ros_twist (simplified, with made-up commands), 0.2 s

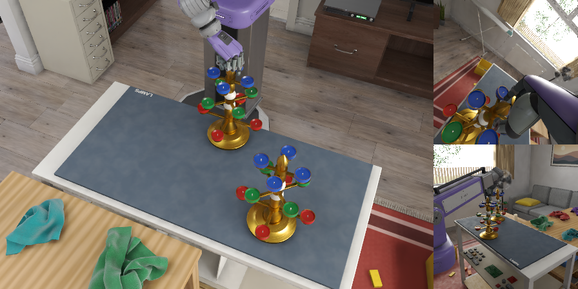R 511 374 311, 0 0 -100, -6 100 0, 22, tips 15 19 122, 15 74 123, 6 36 87, -9 31 78, -18 32 70. Base. Camera 1416 889 1163, -55 -35 -76, -53 85 0

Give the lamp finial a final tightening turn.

twist: {linear: {x: 0.002, y: -0.001, z: -0.001}, angular: {x: 0.00, y: 0.00, z: 0.00}}
gripper: {position: 0.021}
thumb: {thumb_x: 0.000, thumb_y: 0.007, thumb_z: -0.002}
index: {index_x: -0.003, index_y: 0.003, index_z: 0.000}
middle: {middle_x: 0.000, middle_y: 0.000, middle_z: 0.000}
ring: {ring_x: 0.000, ring_y: 0.000, ring_z: 0.000}
little: {little_x: 0.000, little_y: 0.000, little_z: 0.000}
cmd_vel: {linear: {x: 0.000, y: 0.000}, angular: {z: 0.00}}
